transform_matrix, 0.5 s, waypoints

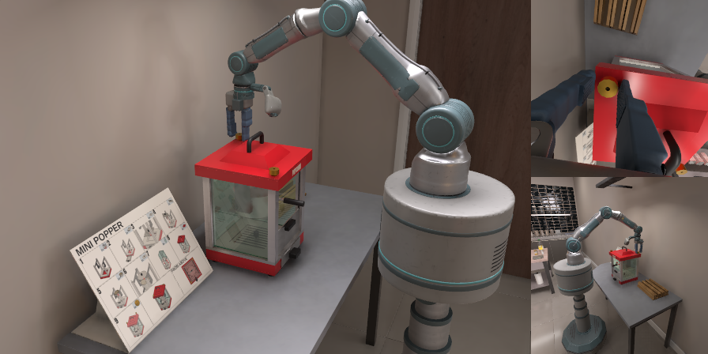R 685 71 365, 0 0 -100, -99 -12 0, 38. Base. Camera -487 1380 959, 59 -71 -39, -77 -64 0
matrix: 0.117 -0.993 0.001 0.685 -0.993 -0.117 0.003 0.071 -0.003 -0.002 -1.000 0.365; gripper: 0.038
base: 0.000 0.000 0.000

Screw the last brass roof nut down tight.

matrix: 0.959 -0.284 0.001 0.698 -0.284 -0.959 0.002 0.059 0.000 -0.002 -1.000 0.365
